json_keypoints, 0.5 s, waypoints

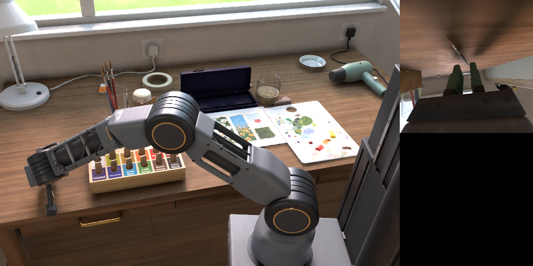R 677 -176 29, 35 -61 -71, 86 50 -1, 18. Base. Camera 256 614 794, 1 -79 -61, -100 -3 3
{"arm": {"points": [634.5, -102.6, 114.3, 660.4, -185.5, 29.4, 692.9, -166.5, 29.1]}, "base": [0.0, 0.0, 0.000]}

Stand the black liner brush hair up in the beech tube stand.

{"arm": {"points": [635.1, -102.5, 103.9, 661.1, -185.3, 19.0, 693.6, -166.4, 18.8]}}
